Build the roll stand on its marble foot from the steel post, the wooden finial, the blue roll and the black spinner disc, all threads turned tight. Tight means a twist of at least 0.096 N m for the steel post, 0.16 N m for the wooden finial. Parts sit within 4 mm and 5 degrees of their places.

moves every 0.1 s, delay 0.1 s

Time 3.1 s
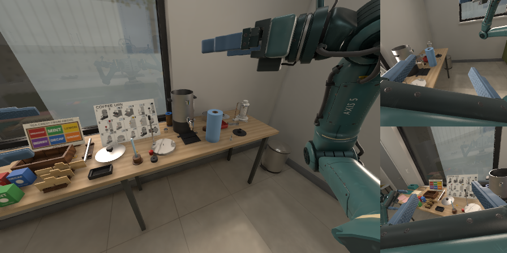C530 R512500332419508559559505581110e590562315 L415538308583507556549538422110e387597242

B516514502
B520518503
B523521504
B526523504
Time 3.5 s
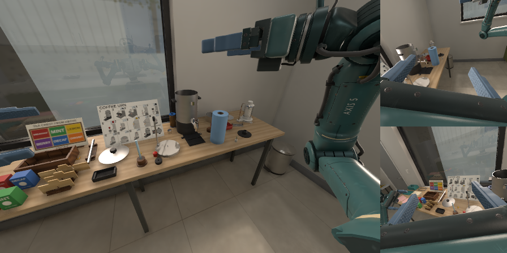C530 R512500332419508559559505581110e590562315 L415538308583507556549538422110e387597242

B528525505
B531528505
B534531506
B536533506
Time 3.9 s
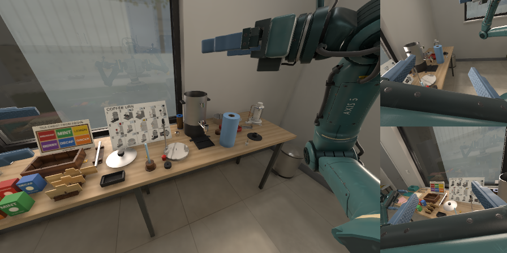C530 R512500332419508559559505581110e590562315 L415538308583507556549538422110e387597242

B538534506
B539535506
B540537507
B541537507
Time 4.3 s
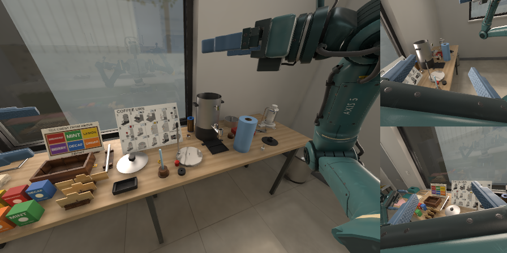C530 R512500332419508559559505581110e590562315 L415538308583507556549538422110e387597242

B542538507
B542538507
B543539507
B543539507
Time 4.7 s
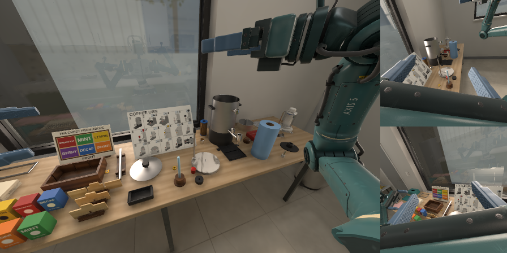C530 R512500332419508559559505581110e590562315 L415538308583507556549538422110e388597241

B543538507
B542537507
B540536507
B538535507
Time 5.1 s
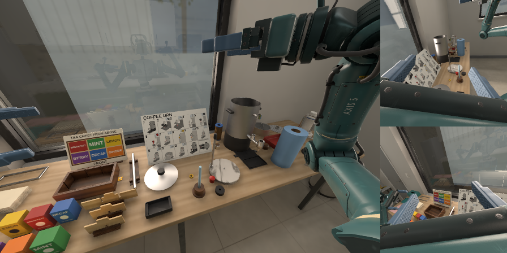C530 R512500332419508559559505581110e587561316 L415538308583507556549538422110e385597243

B536534506
B534531505
B532529505
B530527505
